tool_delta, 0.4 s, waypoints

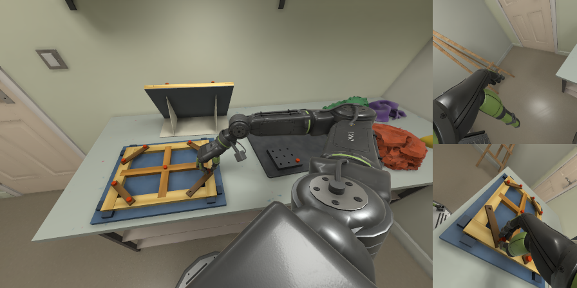R -29 480 335, 0 100 0, -99 0 -14, 6, tips 15 37 124, 24 56 125, 6 59 125, -10 43 56, -22 41 51. L -524 129 -142, 0 100 0, 96 0 -28, 96, tips 15 12 123, 21 -106 124, 4 -106 125, -13 -107 122, -28 -104 102. Base. Head -38 45. Camera 551, 0 71 71, 100 0 0

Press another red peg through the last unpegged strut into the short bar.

R500498516500500501494t501521492i498490496m500490495r500500500l500500500 L500500500500500501500 B500500500
